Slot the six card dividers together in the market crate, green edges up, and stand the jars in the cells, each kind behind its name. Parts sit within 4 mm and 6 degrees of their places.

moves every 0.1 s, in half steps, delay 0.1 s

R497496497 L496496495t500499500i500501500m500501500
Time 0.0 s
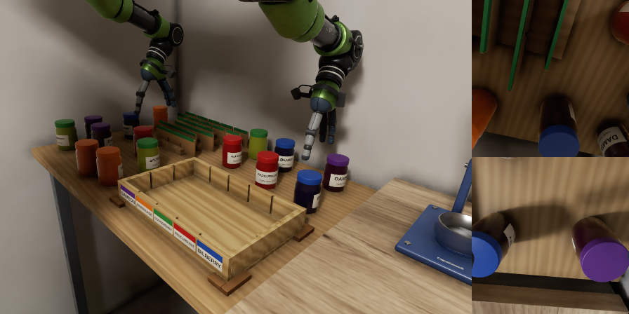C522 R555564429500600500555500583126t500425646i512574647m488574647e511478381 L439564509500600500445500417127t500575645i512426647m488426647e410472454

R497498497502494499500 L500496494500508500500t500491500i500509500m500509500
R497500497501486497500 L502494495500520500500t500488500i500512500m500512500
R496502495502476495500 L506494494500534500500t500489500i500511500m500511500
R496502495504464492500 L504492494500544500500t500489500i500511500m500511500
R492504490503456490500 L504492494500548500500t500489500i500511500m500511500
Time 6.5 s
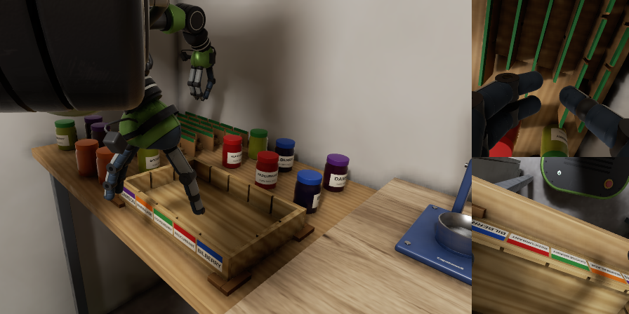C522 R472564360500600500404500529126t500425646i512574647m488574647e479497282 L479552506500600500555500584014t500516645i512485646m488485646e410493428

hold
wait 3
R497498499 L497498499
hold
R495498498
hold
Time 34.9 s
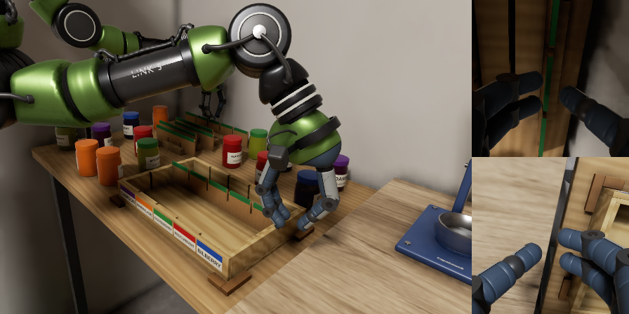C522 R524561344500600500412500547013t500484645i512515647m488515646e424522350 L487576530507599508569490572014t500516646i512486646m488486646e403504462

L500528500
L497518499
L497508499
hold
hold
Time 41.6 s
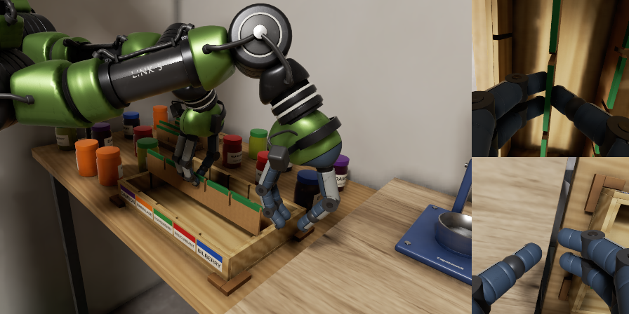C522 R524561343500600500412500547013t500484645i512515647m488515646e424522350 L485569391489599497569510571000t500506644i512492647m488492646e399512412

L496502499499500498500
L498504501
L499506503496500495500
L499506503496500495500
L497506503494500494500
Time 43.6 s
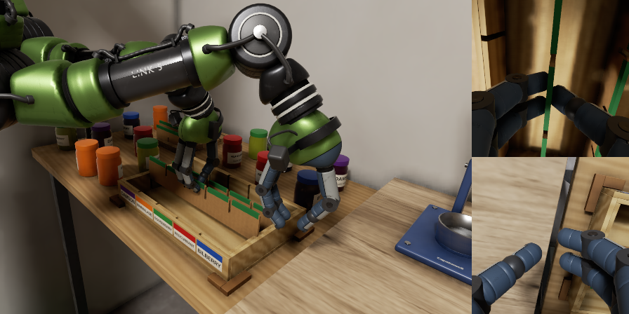C522 R525561344500600500412500547013t500484645i512515647m488515646e424523350 L486574391493599493570510571000t500507645i512492646m488492646e396514414

L496512499
L496512499
L496512499
L496512499
L498512501
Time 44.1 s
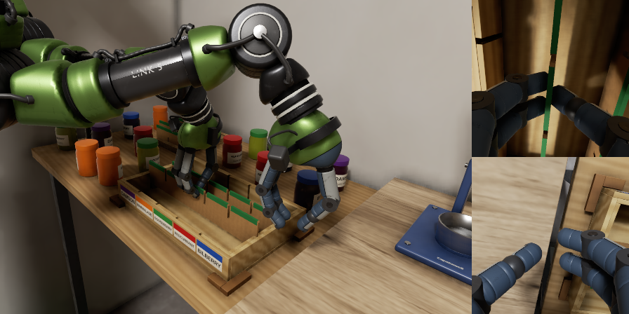C522 R524561344500600500412500547013t500484645i512515647m488515646e424523350 L485577391493600493570510571000t500507645i512492646m488492646e396514414

L498512501
L498512501
L497512499
L497512499
L497512499
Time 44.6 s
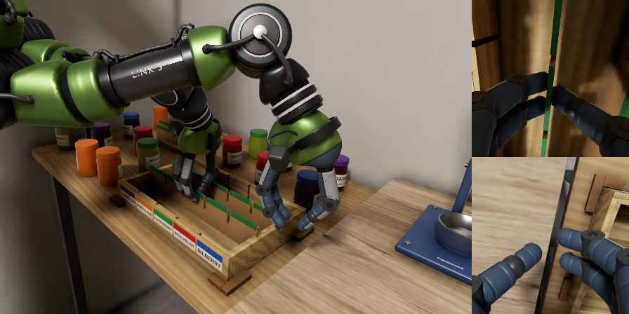C522 R524561343500600500412500547013t500484645i512515647m488515646e424523350 L485579391493600493570510571000t500507645i512492646m488492646e396513413

L496512499
L496512501
L496512501
L496512501
L498498501
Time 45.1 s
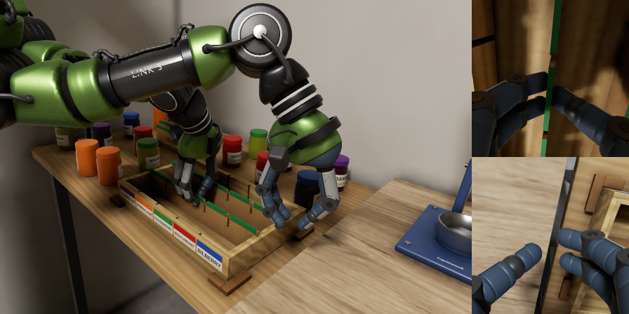C522 R524561343500600500412500547013t500484645i512515647m488515646e424522350 L485581391493600493570510571000t500507644i512492646m488492646e397513413

hold
hold
hold
hold
hold
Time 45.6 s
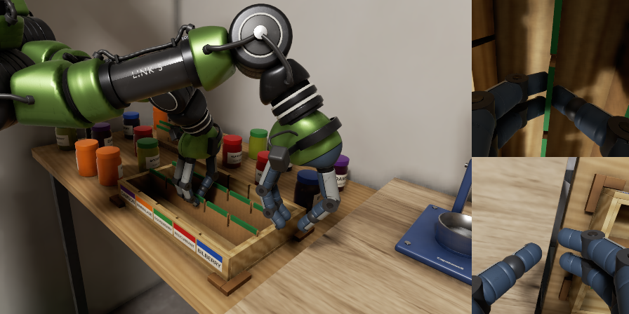C522 R525561343500600500412500547013t500484645i512515647m488515646e424523350 L485581391493599493570510571000t500507644i512492646m488492646e397513413

hold
L496500501
hold
L496504501
L496508501
L496512501
L496514501t500478489i500523487
L498500501
hold
L498500501
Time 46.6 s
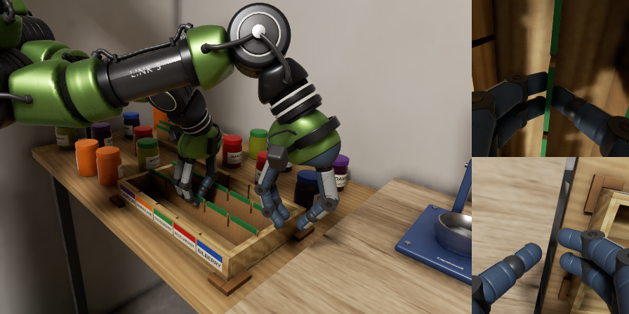C522 R524561343500600500412500547013t500484645i512515647m488515646e424522350 L485581391493600493570510571000t500507645i512492646m488492646e397513413

hold
hold
hold
hold
L496500501502498499500
L496502501
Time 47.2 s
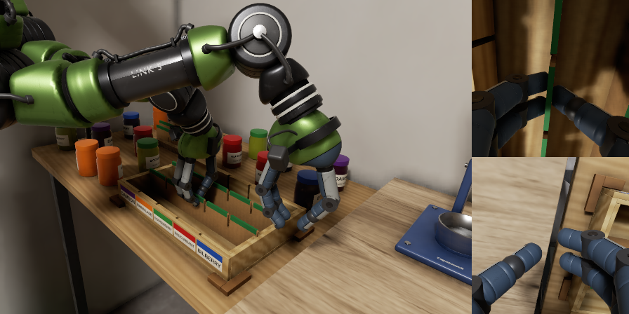C522 R524561343500600500412500547013t500484645i512515647m488515646e424523350 L485581391493600493570510571000t500507645i512492646m488492646e397513413

L496504501
L496508501
L496512501
L496514501
hold
L496514501
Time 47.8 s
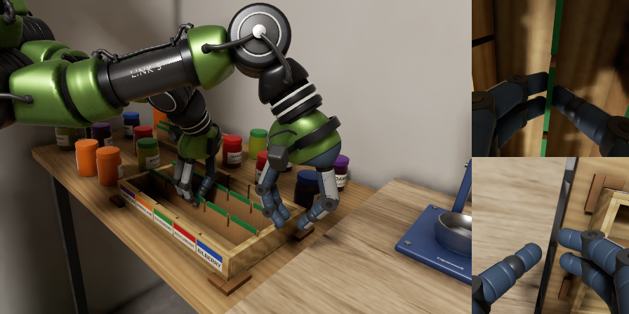C522 R524561343500600500412500547013t500484645i512515647m488515646e424522350 L485581391494600494570509571000t500507645i512492646m488492646e397513413

L498500501500500500500
hold
hold
hold
hold
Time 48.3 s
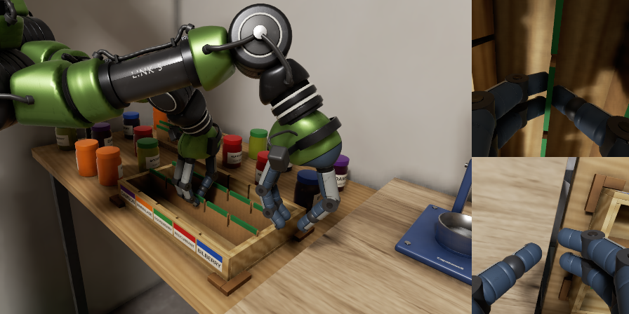C522 R525561343500600500412500547013t500484645i512515647m488515646e424523350 L485581391494600493570509571000t500507645i512492646m488492646e397513413

hold
L496500501t500483491i500518490m500517491
L496498501t500494497i500506497m500506497
Lt500501500i500499500m500499500
Lt500502500i500498500m500498500
Lt500503500i500497500m500497500
L496494499t500504500i500497500m500497500
L496480499t500513500i500489500m500489500
L496462499t500520500i500481500m500481500
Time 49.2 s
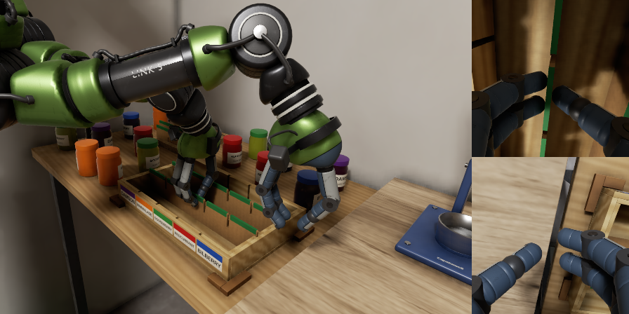C522 R525561344500600500412500547013t500484645i512515647m488515646e424523350 L485581391494600493570509571005t500510645i512489646m488489646e396514413

L496436501t500523500i500477500m500477500
R496498501 L492416503
R490500514500498500500 L476416515502500499500t500509500m500491500
R484500533500494500500 L453428530
R473502561502490499500 L422452549504500499500
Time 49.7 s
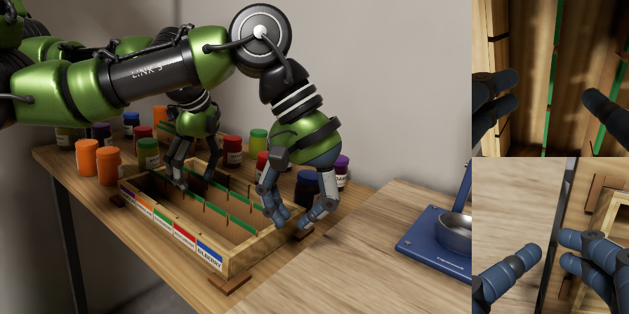C522 R524561344500600500412500547013t500484645i512515647m488515646e424522350 L484569392494600494570509571055t500536645i512465647m488465647e395514414

R462502588502484499500 L398470566
R453504611504478501500 L382484579503500497500
R445504626504472501500 L375488583503500497500
R444504633506468500500 L371490585505500496500
R442506635506464500500 L371490585506500498500
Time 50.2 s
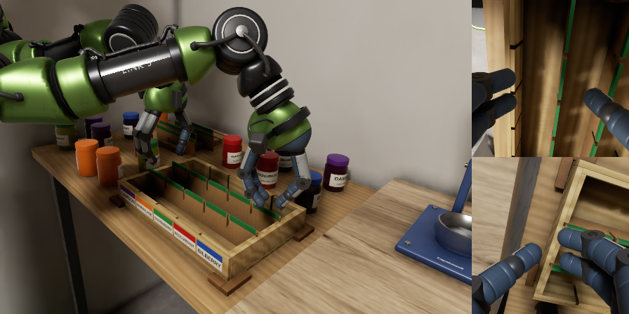C522 R518562361500600501407499537013t500484645i512515647m488515646e419522346 L466562405496600495570506571057t500537645i512464646m488464647e375521422

R443506637507460502500 L373490584506500498500
R443506637510458503500 L373490584506500498500
R443508637508456504500 L373490584505500496500
R443508637510454503500 L373492584
R444508639508452504500 L382496579503500497500
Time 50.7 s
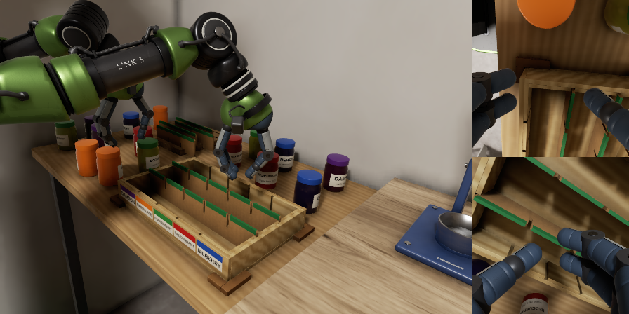C522 R508563386498600505401498513013t500484645i512515647m488515646e420521340 L443561420498600498570502572057t500537645i512464646m488464647e347523431

R444506639508452504500 L393500570504500499500
R444506639508452505500 L419502553
R446506639508452505500 L443504537
R446506639508452505500 L469504520
R448506638506452506500
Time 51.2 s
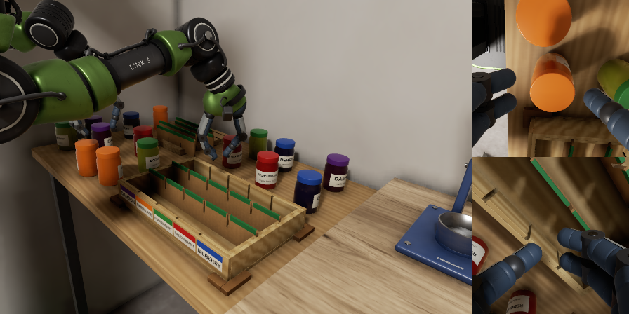C522 R495565417494599508403495477013t500484645i512515647m488515646e429523342 L421560436500600500570500572057t500537645i512464646m488464647e324517432

R446506639506454506500 L494500502
R446506639506456506500
R446506639506458506500
R446506639504460505500
R446504639504464505500
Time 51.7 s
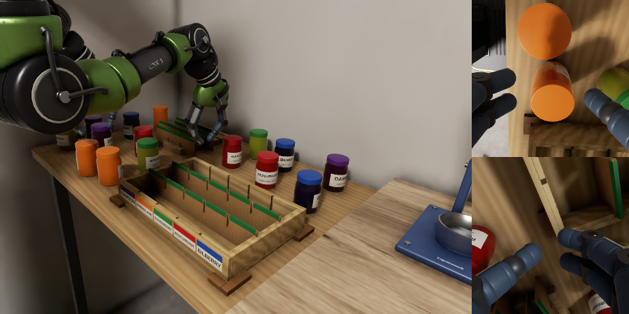C522 R485567445487599508415493448013t500484645i512515647m488515646e438523355 L419561437500600501570500572057t500537645i512464646m488464647e322516432

R445504637504468505500
R449504625504472505500
R453504612503478503500
R465502585503484501500
R475500560
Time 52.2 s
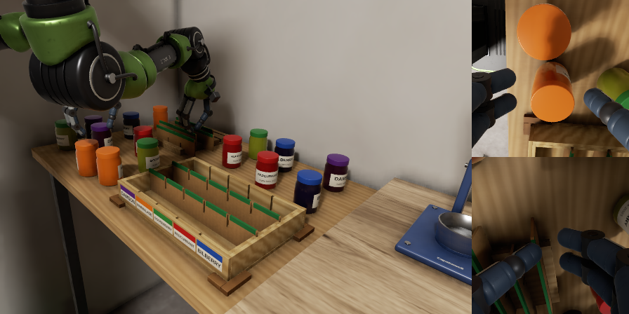C522 R474568472482598506429492430013t500484645i512515647m488515646e444520374 L419561437500600501570500572057t500537645i512464646m488464647e322516432

R486500531501496502500
hold
R497498503
hold
hold
